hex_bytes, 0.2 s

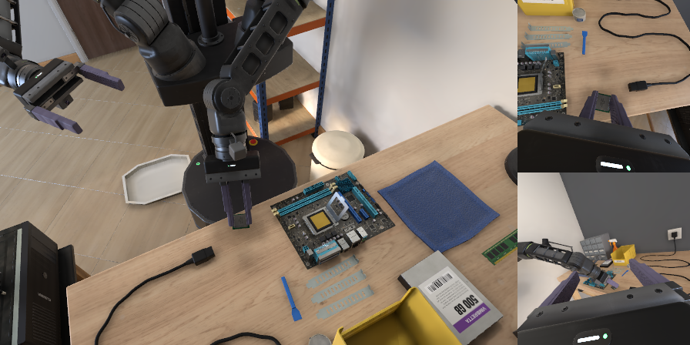R -333 374 477, 90 7 -44, -44 8 -89, 110. L -82 610 357, 4 84 -54, -100 0 -8, 27. Camera 656, -5 78 62, 100 7 0

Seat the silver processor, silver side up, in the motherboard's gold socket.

8017FD80280080080000082C6DA751679852A70C8A
